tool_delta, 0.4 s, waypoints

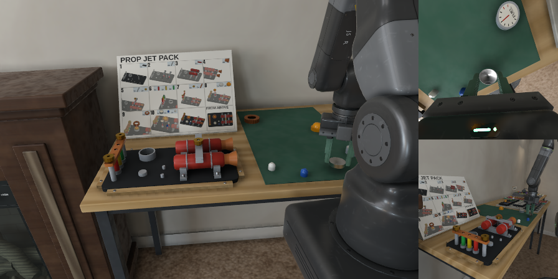R 326 390 623, 0 100 0, 92 0 -39, 40. Camera 1229, -2 45 89, 100 4 0

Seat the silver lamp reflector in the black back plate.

R466355449500501502461
